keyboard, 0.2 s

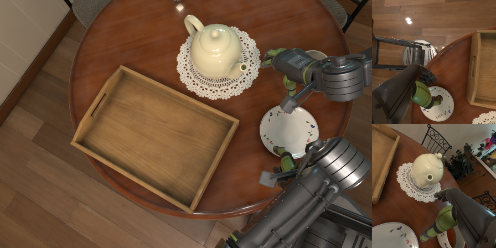R 158 693 320, -4 100 7, -52 -8 85, 96, tips 15 -12 123, 21 106 124, 4 106 125, -13 107 122, -28 104 102. L 133 656 98, -21 76 61, -11 -64 76, 37, tips 15 -19 125, 21 -71 125, 4 -71 125, -12 -71 122, -28 -73 109. Camera 775, -12 95 29, 99 12 0

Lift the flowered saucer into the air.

R> f10 s3 L> d15 f19 w16 i1 e15 x7 thumb 0 -3 0 index 0 1 0 middle 0 1 0 ring 0 1 0 little 0 1 0
